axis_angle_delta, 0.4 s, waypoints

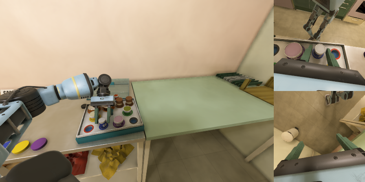R 340 -369 337, 0 0 -100, 0 100 0, 110. L 411 350 73, -63 -44 -64, -57 82 0, 45. Base. Head 30 32. Camera 211 44 451, 74 42 -53, 49 -87 0

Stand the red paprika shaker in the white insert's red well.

right position: 0.1 0.0 0.1; rotation: -0.81 -0.50 -0.29 0.1
left position: 0.0 0.0 1.0; rotation: 0.11 -0.93 -0.34 0.5; gripper: 4.6
base: 0.0 0.0 0.0
head: -0.6 -0.2
